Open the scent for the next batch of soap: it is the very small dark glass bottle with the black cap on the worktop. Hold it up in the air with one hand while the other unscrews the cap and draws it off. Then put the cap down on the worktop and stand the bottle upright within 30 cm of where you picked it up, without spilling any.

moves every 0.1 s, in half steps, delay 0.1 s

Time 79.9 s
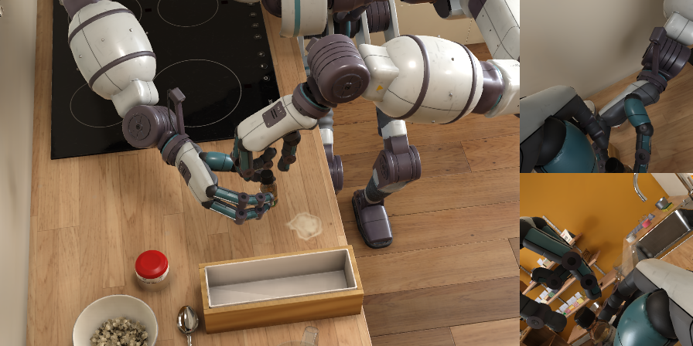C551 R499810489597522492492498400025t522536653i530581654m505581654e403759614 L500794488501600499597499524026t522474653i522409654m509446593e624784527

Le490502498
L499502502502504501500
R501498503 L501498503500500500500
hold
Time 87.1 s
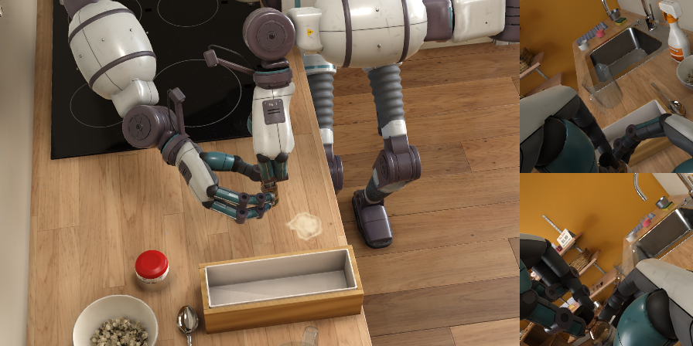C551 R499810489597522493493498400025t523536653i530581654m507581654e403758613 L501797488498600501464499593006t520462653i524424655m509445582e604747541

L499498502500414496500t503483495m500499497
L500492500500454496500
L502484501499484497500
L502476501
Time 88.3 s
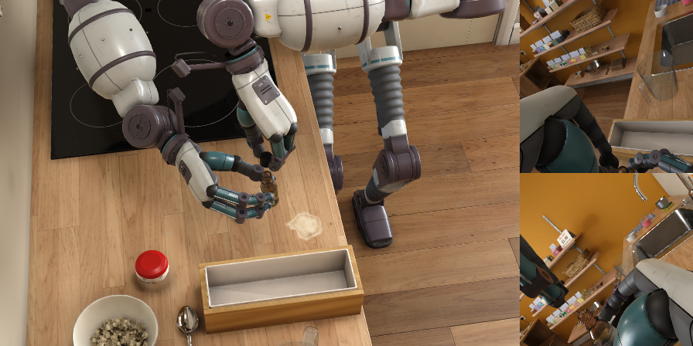C551 R499810489597522492493498400025t522536653i530581654m507581654e403758614 L501786489500600500430500572007t521461653i524424655m509444579e589742548

hold
L505500515500504500500
Rt501522493m500493497 L511500534500508500500
R499506504 L516502549500512500500
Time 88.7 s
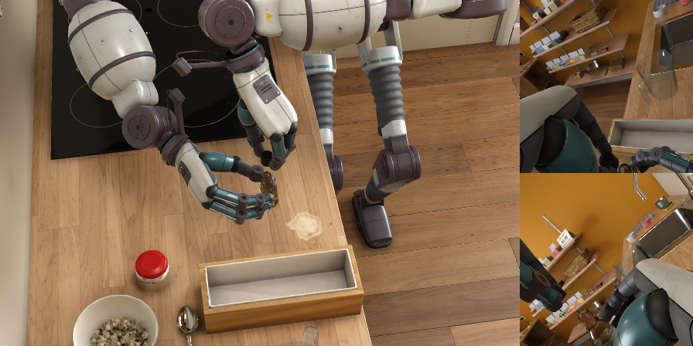C551 R499810489597521493493498400025t522536653i530581654m507581654e403758614 L502786490500600500432500573007t521461653i524424655m509444579e590742547

R496512505 L519508558500516500500
R492516505 L523522566502518501500e556488497
R489518507 L523538570503520499500
R488524510499500502500 L521558565503522499500
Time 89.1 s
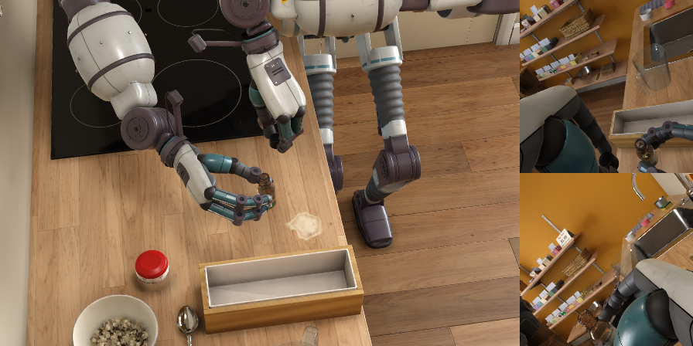C551 R497812490597522492493498400025t522536653i530581654m506581654e403759614 L506790503500600499441500581007t521461653i524424655m509444579e601739547

R487528512 L518576554502522501500
R482534513 L513588539502518501500t503484495i502514496m500500499e535528479
R480538514 L511592528503516499500e522530480
R479538516499500502500 L506596524503516499500e517536478
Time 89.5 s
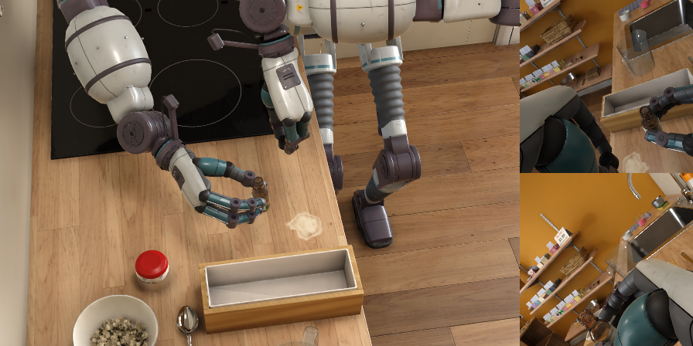C551 R494819493597522492493498400025t522536653i530581654m506581654e401761616 L510806513500600499453500588007t522461653i524423655m509444579e610743543

R479538516 L505596521502514501500e515540476
R482536515 L506592519500512500500e510538478
R482536515499498502500 L506588517500512500500e509560469
R482534513 L505584515500510500500e510580461
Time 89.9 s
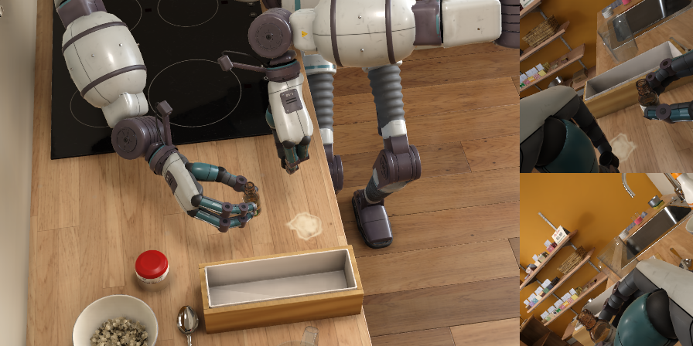C551 R490827496597523492492497400025t522536653i530581654m506581654e400764617 L511826518500600500463500593006t522461653i523423655m509444578e613750539

R483530511499500502500 L505574510502508501500
R488526510 L502564507502506501500
R489522513 L502556507500504500500
R490520511 L500546504
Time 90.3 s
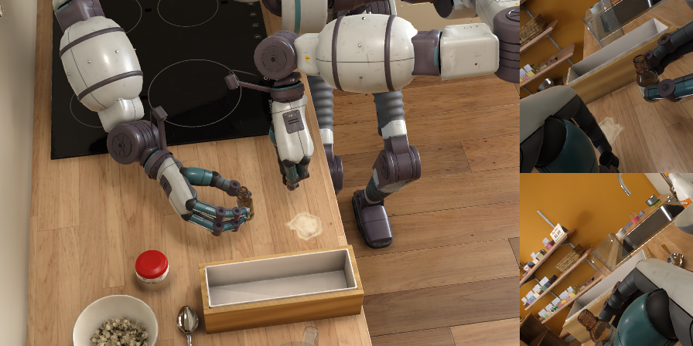C551 R486833499597524492493497400025t522536653i530581654m506581654e400766618 L512842520500600500468500595006t522461653i523423655m509444578e614765532

R491520507 L499538502e499538487
R492516504 L500530500e499546485
R494512504 L503522499e503544486
R497506503 L501510498
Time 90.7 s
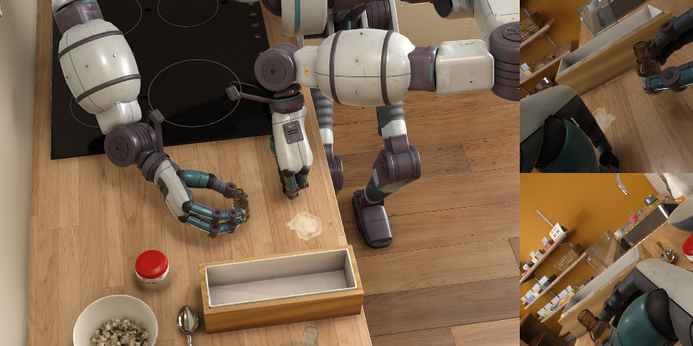C551 R485837500597524492493497400025t522536653i530581654m506581654e399766618 L512849520500600500468500595006t522461653i523423655m509444578e614774529

hold
L499502502
hold
hold
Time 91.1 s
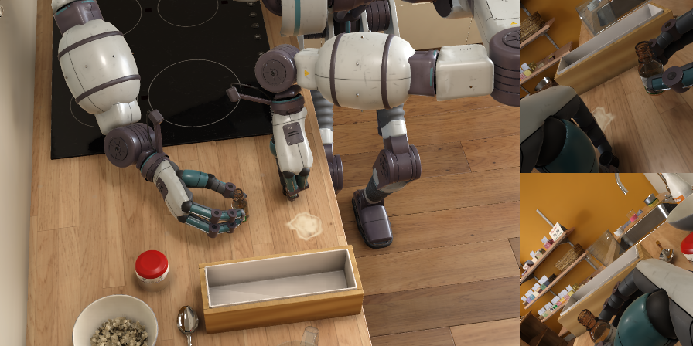C551 R485837500597524492493497400025t522536653i530581654m506581654e399767618 L512849520500600500468500595006t522461653i523423655m509444578e614774529

hold
L500504500t501489497i502512497
R500506500 Lt500496499i500504499
R500512500 L500502500t500501500i500499500
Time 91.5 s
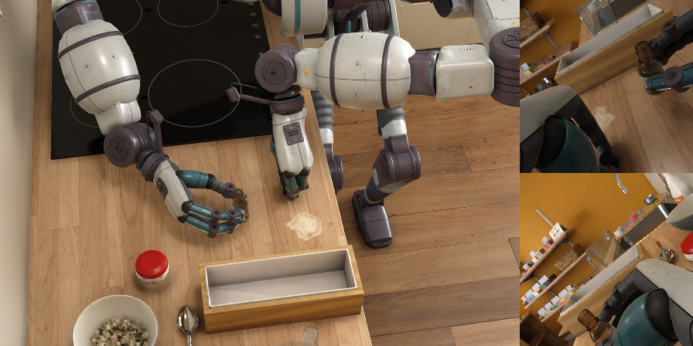C551 R485837500597524492493497400025t522536653i530581654m506581654e399767618 L512849520500600500468500595007t522461653i523423655m509444578e614774529

R498516499 L500490500
R498518499 L500476500i500499500
R500518500 L502456501t500501500i500499500
R499518502 L505442504t500503500i499497500
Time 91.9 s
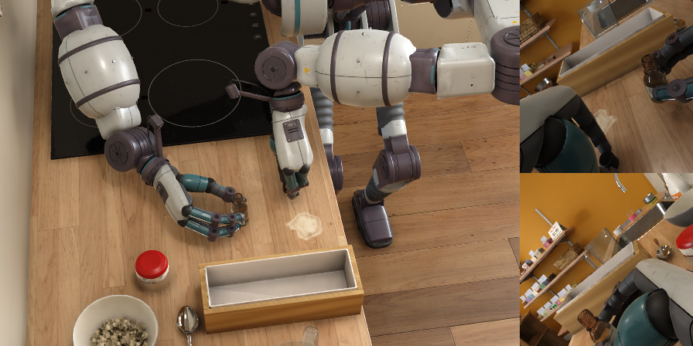C551 R484841500597524492493497400025t522536653i530581654m506581654e398770617 L512844520500600500468500595010t522463653i523421655m509444578e615772530

R499516502499500502500 L512428509500502500500t500507500i499493500m500501503e518456515
R500514500 L520422516t500510500i499491499m500501507e524430526
R500510500 L530428524t499507500m500500507e530416535
R500508500 L535442528i500497500m500500508e532436529
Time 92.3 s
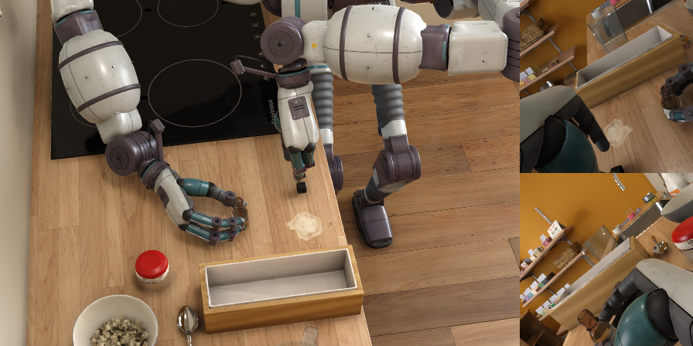C551 R484844500597525492493496400025t522536653i530581654m506581654e398772616 L516829523500600500469500595022t522471653i522412654m509445584e620759534

L533456527m500500507e529464519
L529468519m500501506e527482512
R500502500 L517484511
Lm500500502
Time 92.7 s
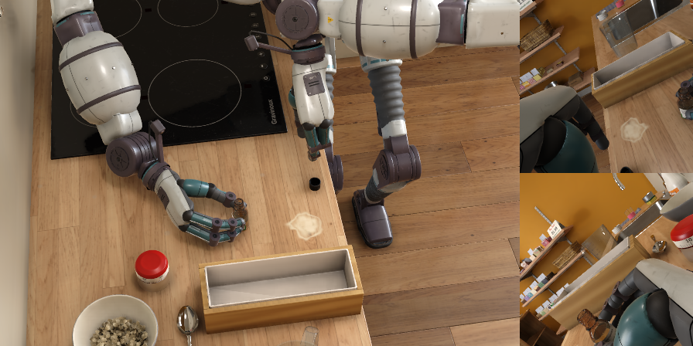C551 R484845500597525492493496400025t522536653i530581654m506581654e398772616 L522822528499600500469500595023t521472653i522412655m509446591e626754537

hold
hold
hold
L503514497
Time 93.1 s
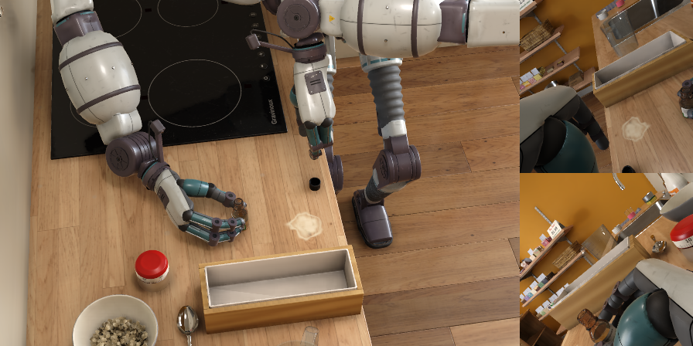C551 R484845500597525492493496400025t522536653i530581654m506581654e398772616 L522822528500600500469500595023t521472653i522412655m509446592e626754537

L507528492
L511544487
L512552485
L511556487e506524489
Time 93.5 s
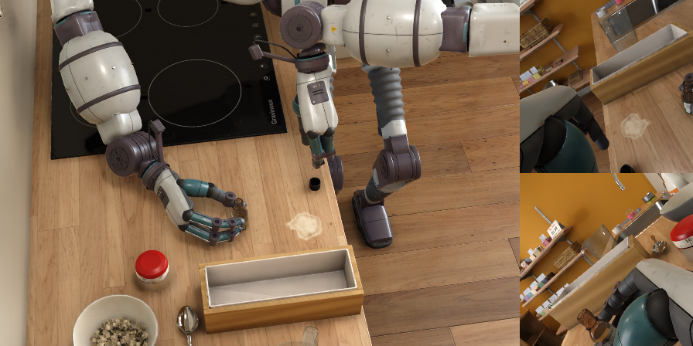C551 R484845500597525492493496400025t522536653i530581654m506581654e398772616 L523830526500600500469500595023t521472653i522412655m509446592e627759535

L511554487
L508548490
L507544494
L503534497
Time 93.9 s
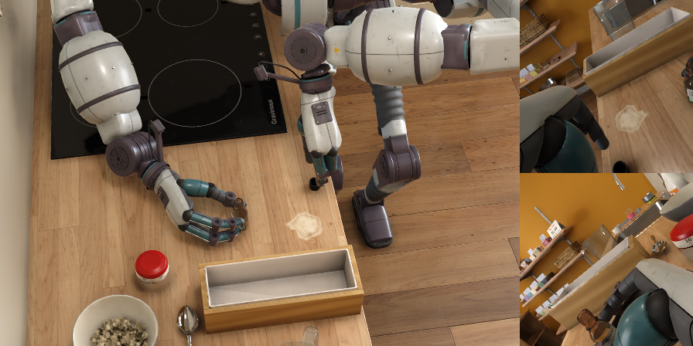C551 R484845500597525492493496400025t522536653i530581654m506581654e398772616 L525841524500600500469500595023t521472653i522412655m509446592e628764533

L501526498
hold
hold
L500500500
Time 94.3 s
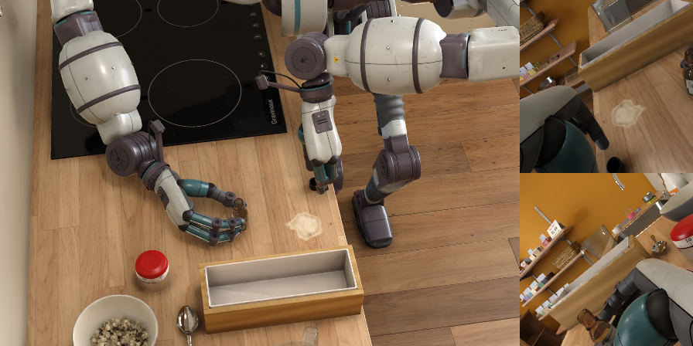C551 R484845500597525492493496400025t522536653i530581654m506581654e398772616 L525844524500600500469500595023t521472653i522412655m509446592e628766532

hold
L500502500
L500508500
L500516500
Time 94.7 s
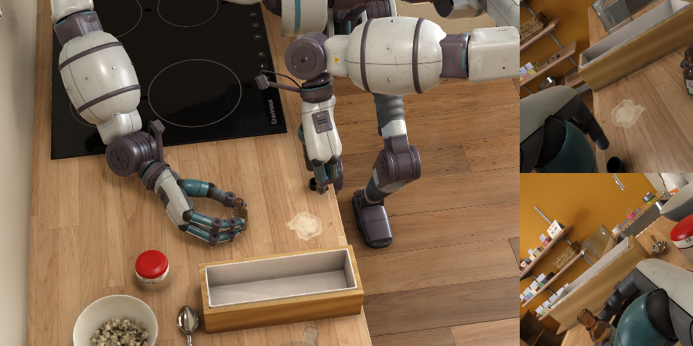C551 R484845500597525492493496400025t522536653i530581654m506581654e398772616 L525844524500600500469500595023t521472653i522412655m509446592e628766532

L500520500e494506498
L500518500t500498500i500503500e494500500
L499514502t500499500i500502500e496504499
L499512502t500496499i500505499e494508498
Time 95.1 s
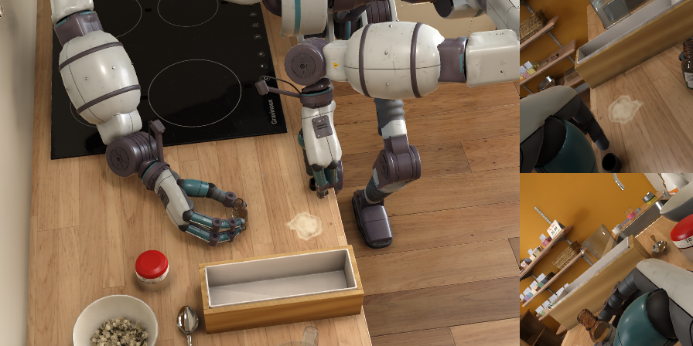C551 R484845500597525492493496400025t522536653i530581654m506581654e398772616 L525848524500600500469500595021t521471653i523413655m509446592e627768532

Lt500499500i500503500
Li500502500
Lt500497500i500504499m500500499
Lt500492499i501509498m500500496
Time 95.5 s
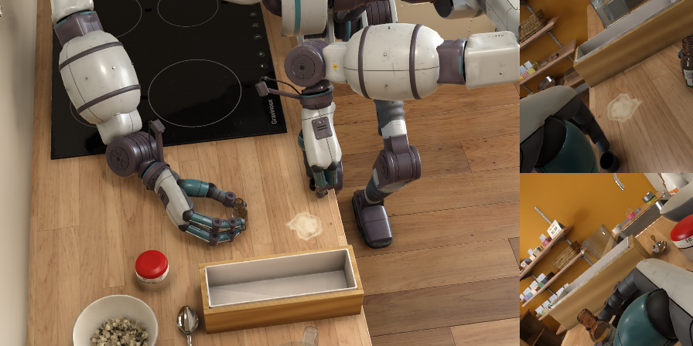C551 R484845500597525492493496400025t522536653i530581654m506581654e398772616 L525849524500600500469500595019t521470653i522415655m509446592e627768532

Lt501490498i502511498
Lt501492498m500500496
Lt501494499i501506499m500500496
Lt500494499m500500496
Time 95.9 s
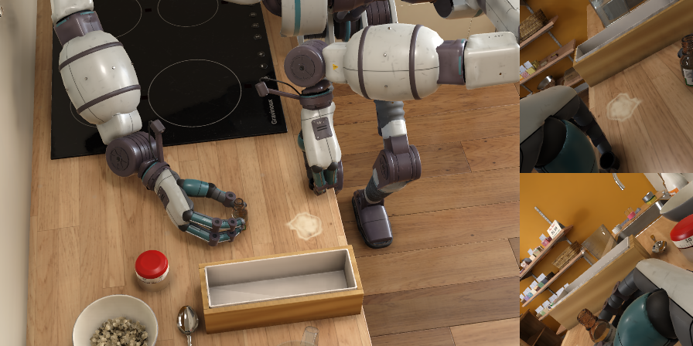C551 R484845500597525492493496400025t522536653i530581654m506581654e398772616 L525849524500600500469500595008t522463652i524423654m509446588e627768532

Li500506498m500500496
Lt501493499i501507499m500500496
Lt501493499m500500496
Lm500500496
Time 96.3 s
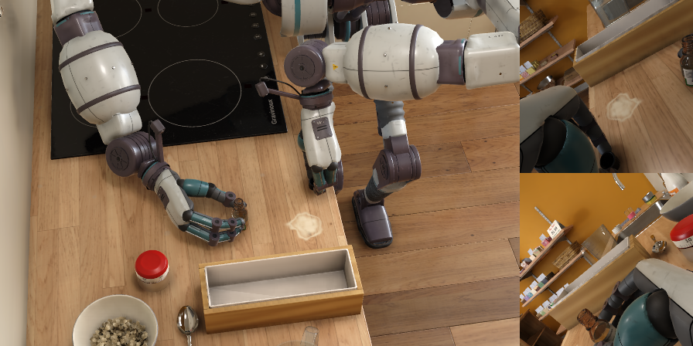C551 R484845500597525492493496400025t522536653i530581654m506581654e398772616 L525849524500600500469500595008t522463652i524424654m509446583e627768532

L500502500t501491498i501508498m500499497
Rt502523493m500494498 Li501509498
hold
L500500500
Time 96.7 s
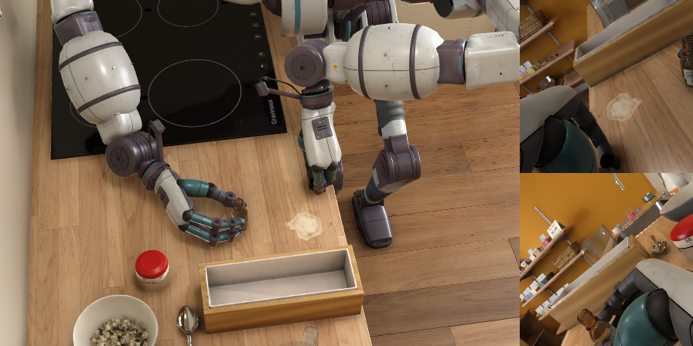C551 R484845500597525492493496400025t522536653i530581654m506581654e398772616 L525849524500600500469500595008t522463653i524424654m509445579e627768532

L498490499
L496478499
L484468496
L470466493
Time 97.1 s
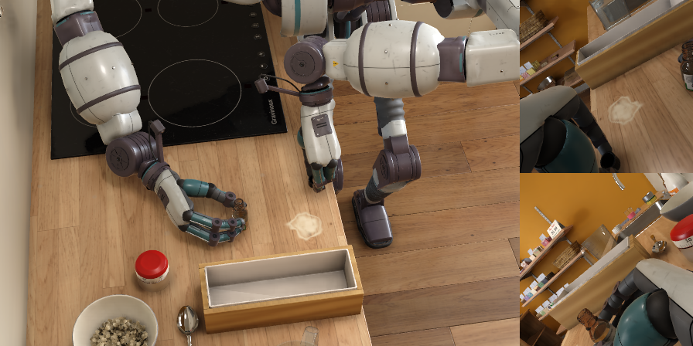C551 R484845500597525492493496400025t522536653i530581654m506581654e398772616 L525846524500600500469500595008t522463653i524424655m509445579e627767532

L455478488
L447492487e451494499
L449508488
L459518489
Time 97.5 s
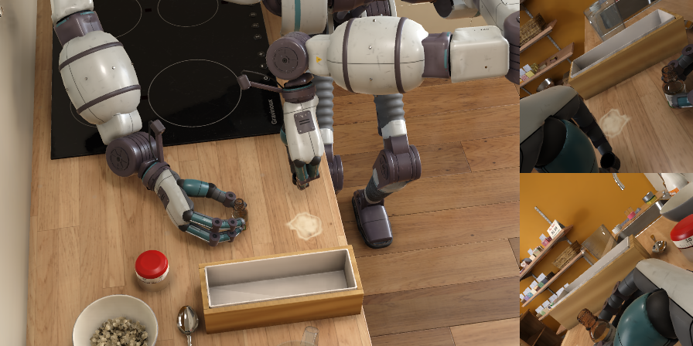C551 R484845500597525492493496400025t522536653i530581654m506581654e398772616 L515842521500600500469500595008t522463653i524424655m509445579e620765532

L475526493
R501502498 L489528496e487534489
L496524499e499546485
L500518500e500542487
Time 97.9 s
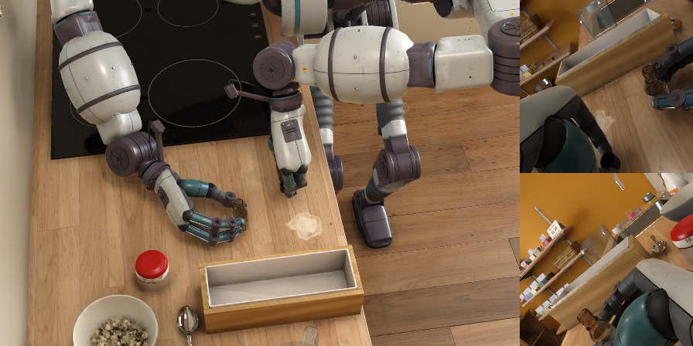C551 R484845500597525492493496400025t523536653i530581654m506581654e398772616 L511848520500600500469500595008t522463653i524424655m509445579e613772530

L500510500e505522493
Rt500523493
L500502500
hold
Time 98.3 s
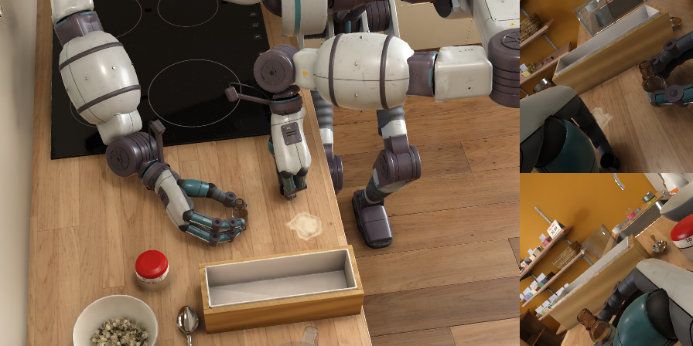C551 R484845500597525492493496400025t522536653i530581654m506581654e398772616 L511849520500600500469500595008t522463653i524424655m509445579e614775529

Lt501493499i501507498
Lt500498499i500502499
Lt500501500i500499500
hold
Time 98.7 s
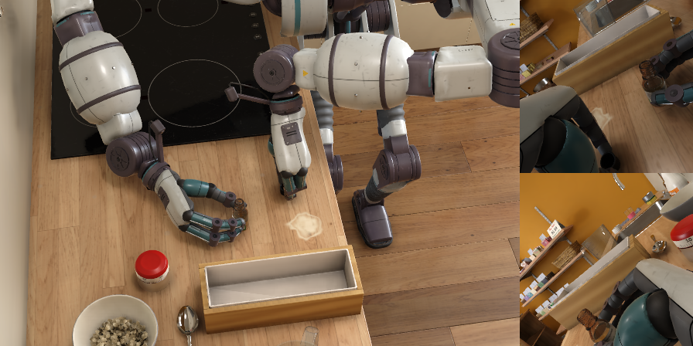C551 R484845500597525492493496400025t522536653i530581654m506581654e398772616 L511849520500600500469500595009t521464653i524424654m509445579e614775529

Li500499500
Lt500501500i500498500
Lt500503500i499496500
Lt500507500i498490500m500500502
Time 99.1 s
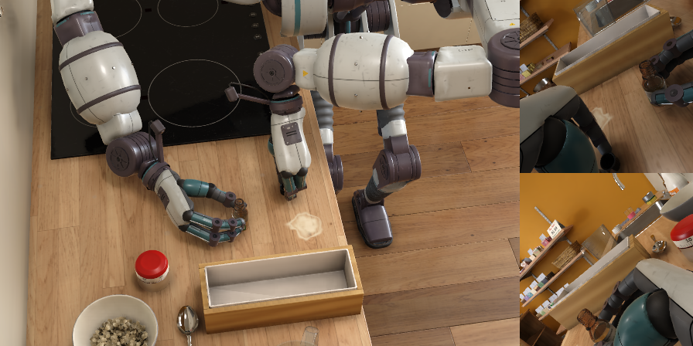C551 R484845500597525492493496400025t522536653i530581654m506581654e398772616 L511849520500600500469500595012t521466653i524422654m509445579e614775529

Lt500510500i498485500m500501508
Lt500506500i498485500m500502509
Li498489500m500501509
Li499494500m499500506
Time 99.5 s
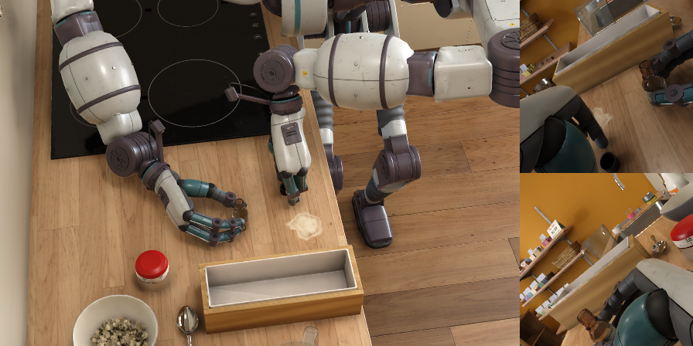C551 R484845500597525492493496400025t522536653i530581654m506581654e398772616 L511849520500600500469500595026t521474653i522408654m509446587e614775529

Lm499499504
Li500500501m500499503
Li500502500
Li500503500m500500501
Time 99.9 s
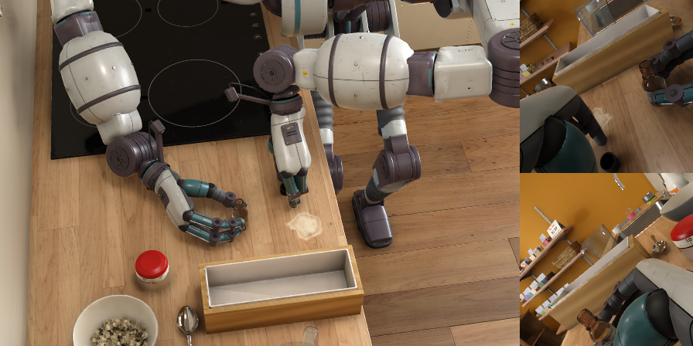C551 R484845500597525492493496400025t522536653i530581654m506581654e398772616 L511849520500600500469500595028t521474653i521405655m509445593e614775529

Li500504500
Li500504500
Li500505500
Rt500517495i500489497m500495499 L500500500
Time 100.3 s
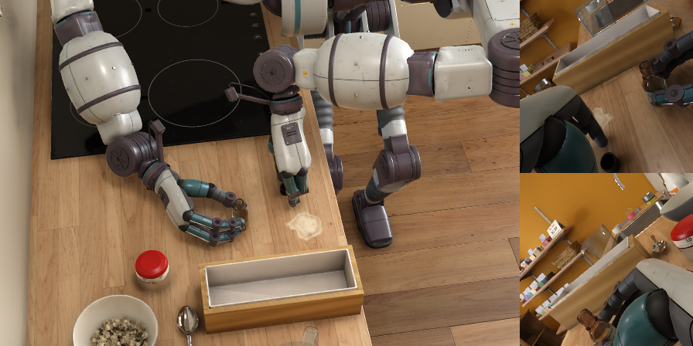C551 R484845500597525492493496400025t522536653i530581654m506581654e398772616 L511849520500600500469500595026t521474653i522408655m508446593e614775529

Rt500506499i500496499m500498500 L500494500i500504500
Rt500499500i500501500m500501500 L500484500i500503500
L500472500i500501500
Rt500499500i500501500m500501500 L500464500
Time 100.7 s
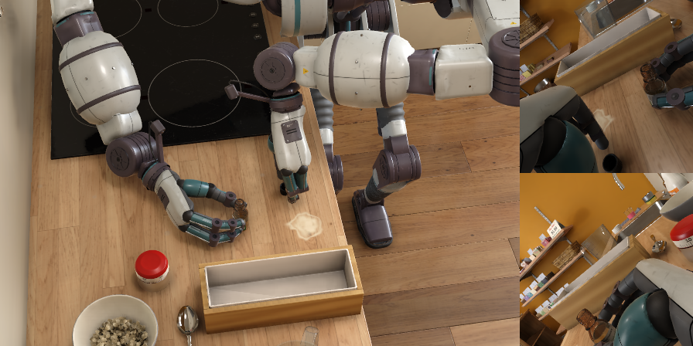C551 R484845500597525492493496400028t523534653i530583654m506582654e398772616 L511847520500600500469500595024t521474653i522411655m508446593e614774529

Rm500501500 L502458501i500499500
Rt500498500i500503500m500503500 L503450503
Rt499492500i500507500m500507500 L508442507e511450517
Rt499488499i500511500m500510500 L513436511e512420530
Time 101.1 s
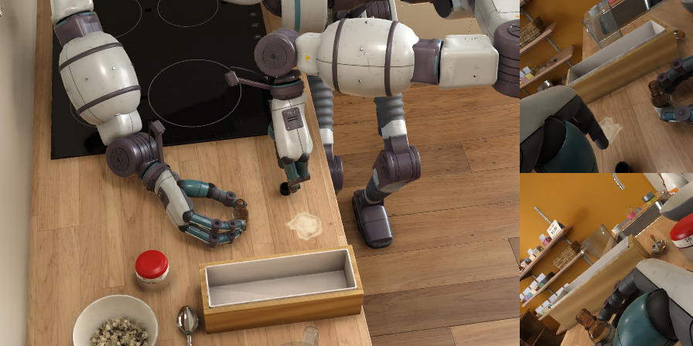C551 R484845500597525492493497400031t523533654i530585654m506585654e398772616 L511837521500600500469500595025t521474653i522411655m508446593e615771530

Rt499487499i500512500m500512500 L518436515e519426530
Rt499491500 L523442519e521452523
Ri500503500m500504500 L525450520
R498500499 L525456520
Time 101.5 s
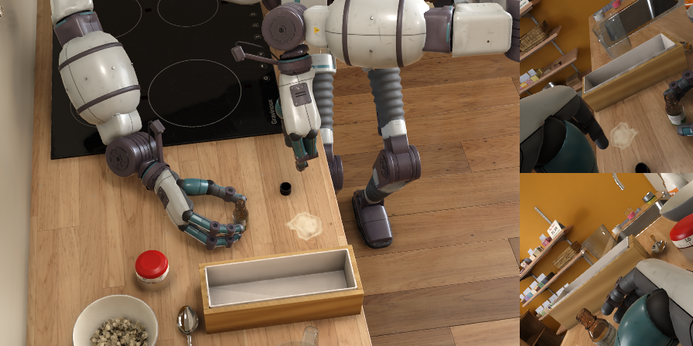C551 R484845500597525492493496400057t521519653i530597654m506597654e398772616 L515824524500600500469500595025t521474653i522411655m508446593e619757536

R489498500 L525462520
R478494502 L522468521
R464488504 L519474518
R454484502 L516478514
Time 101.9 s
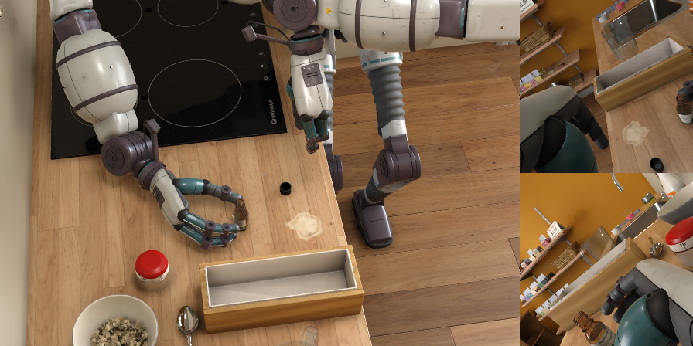C551 R481844501597525492493496400058t521518653i530597654m506597654e398771616 L520817529500600500469500595025t521474653i522411655m508446593e624753538

R446474501 L510486508
R441466504
R445460503
R456458503
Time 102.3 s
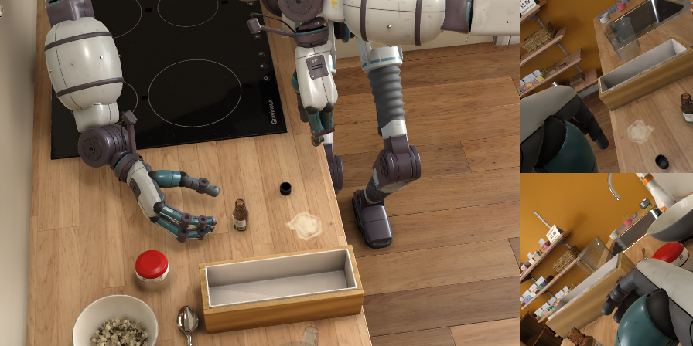C551 R470838501596525492493496400058t521518653i530597654m506597654e401762618 L522814530500600500469500595025t521474653i522411655m508446593e627751539

R468460501
R477464500
R489478500
R496492500
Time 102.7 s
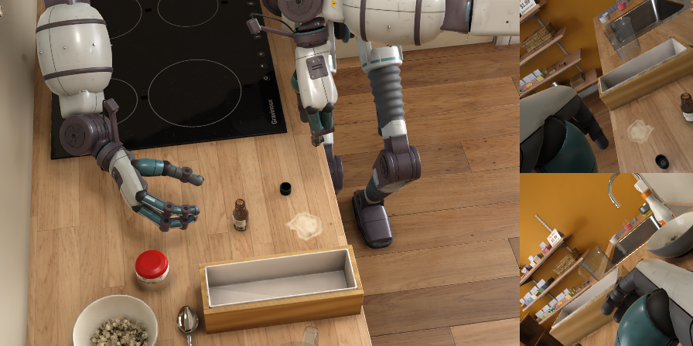C551 R463830502596525492493497400058t521518653i530597654m506597654e405754621 L522814530500600500469500595025t521474653i522411655m508446593e627751539

hold
hold
hold
hold
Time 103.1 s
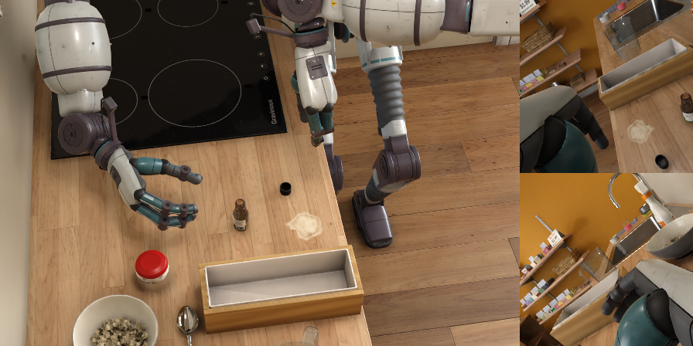C551 R463830502597525492493497400058t521518653i530597654m506597654e405753621 L522814530500600500469500595025t521474653i522411655m508446593e627751539

hold
hold
hold
hold
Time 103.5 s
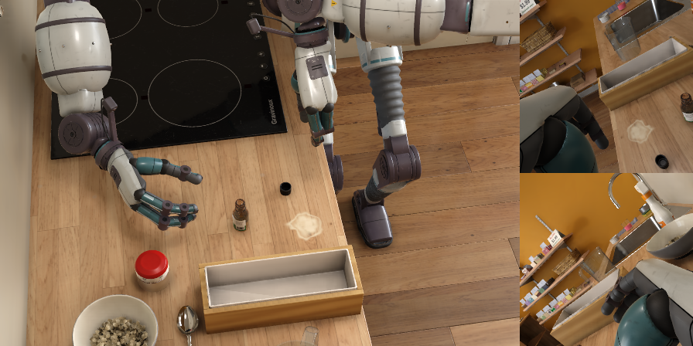C551 R463830502597525492493497400058t521518653i530597654m506597654e405753621 L522814530500600500469500595025t521474653i522411655m508446593e627751539

hold
hold
hold
hold
